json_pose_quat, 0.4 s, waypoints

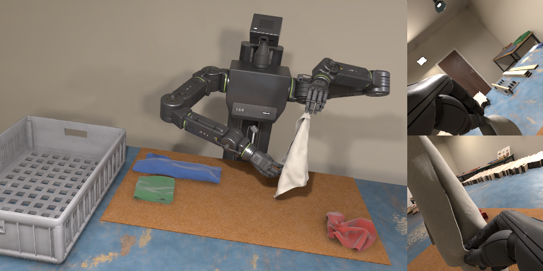R 532 107 117, -31 85 -44, 94 34 0, 0, tips 12 35 106, 21 40 105, 3 40 106, -11 38 103, -23 40 92. L 550 152 354, 51 -14 -85, -82 22 -53, 0, tips 12 -37 105, 16 -47 106, 3 -47 106, -11 -40 102, -23 -41 92. Base. Camera 1856 -92 807, -91 -6 -41, -11 99 10
{"right": {"position": [0.532, 0.107, 0.117], "rotation": [0.433, -0.486, -0.695, -0.306], "gripper": 0.000, "thumb": [0.012, 0.035, 0.106], "index": [0.021, 0.040, 0.105], "middle": [0.003, 0.040, 0.106], "ring": [-0.011, 0.038, 0.103], "little": [-0.023, 0.040, 0.092]}, "left": {"position": [0.550, 0.152, 0.354], "rotation": [0.165, -0.586, 0.763, -0.217], "gripper": 0.000, "thumb": [0.012, -0.037, 0.105], "index": [0.016, -0.047, 0.106], "middle": [0.003, -0.047, 0.106], "ring": [-0.011, -0.040, 0.102], "little": [-0.023, -0.041, 0.092]}, "base": [0.000, 0.000, 0.000]}

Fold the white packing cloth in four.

{"right": {"position": [0.544, 0.061, 0.150], "rotation": [0.344, -0.505, -0.741, -0.279], "thumb": [0.015, 0.060, 0.095], "index": [0.016, 0.028, 0.099], "middle": [0.004, 0.033, 0.102]}, "left": {"position": [0.558, 0.174, 0.347], "rotation": [0.148, -0.588, 0.771, -0.195], "thumb": [0.015, -0.058, 0.095], "index": [0.017, -0.036, 0.101], "middle": [0.004, -0.039, 0.103], "ring": [-0.011, -0.041, 0.102]}}
